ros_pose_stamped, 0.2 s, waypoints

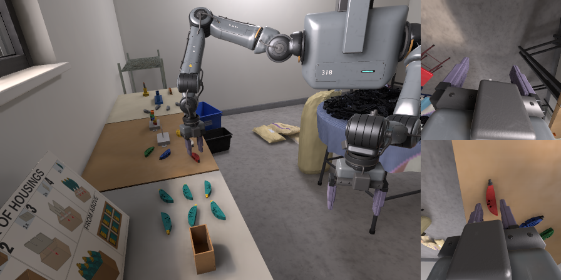R 247 -573 39, 0 0 -100, 71 -71 0, 40. L 546 -20 73, 0 0 -100, 0 -100 0, 94. Base. Camera 1158 -165 532, -85 -31 -41, -31 95 -8
right_pose: {position: {x: 0.2468, y: -0.5735, z: 0.0386}, orientation: {x: -0.923, y: -0.384, z: -0.002, w: 0.001}}
right_gripper: {position: 0.0402}
left_pose: {position: {x: 0.5464, y: -0.0200, z: 0.0734}, orientation: {x: 1.000, y: 0.000, z: 0.000, w: 0.000}}
left_gripper: {position: 0.0940}
base: {forward: 0.0000, left: 0.0000, turn_left: 0.000}

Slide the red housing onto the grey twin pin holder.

right_pose: {position: {x: 0.2466, y: -0.5737, z: 0.0383}, orientation: {x: -0.923, y: -0.384, z: -0.002, w: 0.001}}
left_pose: {position: {x: 0.5460, y: -0.0205, z: 0.0728}, orientation: {x: 1.000, y: 0.000, z: 0.000, w: 0.000}}
